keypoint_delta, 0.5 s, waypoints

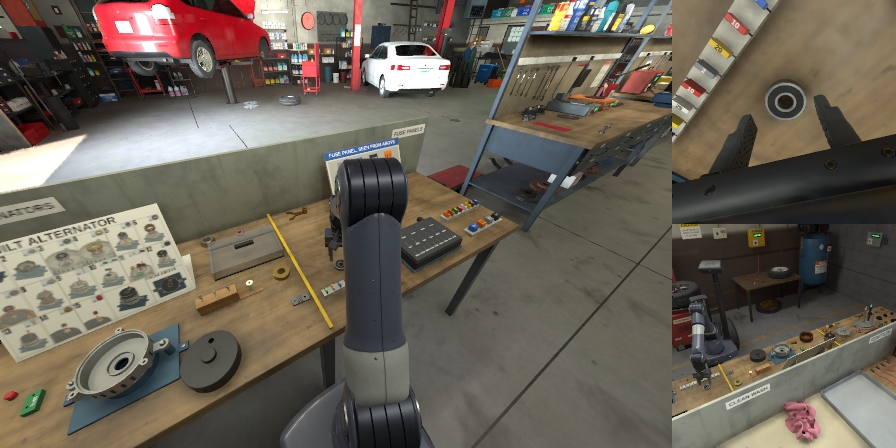R 20 602 552, 1 100 0, -100 1 1, 62. Base. Camera 650, 0 63 78, 100 0 0

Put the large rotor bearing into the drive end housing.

R499528497498501503498500502
